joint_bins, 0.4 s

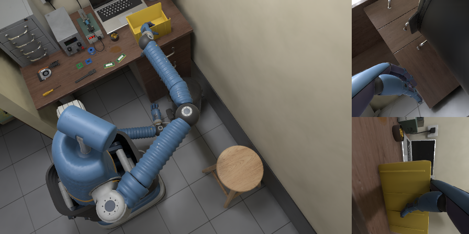R joints 109 -18 -91 73 49 -39 2, 691 580 815, 64 24 -72, -16 97 18, 3, tips 13 30 145, 24 49 144, 5 48 142, -11 49 136. L joints 6 12 -20 91 -70 -93 114, 521 387 206, 28 61 -74, -6 -76 -65, 25, tips 15 -22 144, 23 -61 142, 6 -61 142, -11 -62 138. Torso joints 132. Camera 339 -466 2155, 13 34 -93, 87 -49 -6

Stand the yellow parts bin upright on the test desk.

128 129 128 129 125 127 130 47 128 117 128 129 139 127 128 137 128 128 137 129 128 128 128 128 128 128 128 54 128 128 128 128 128 128 128 128 128 128 128 128 128
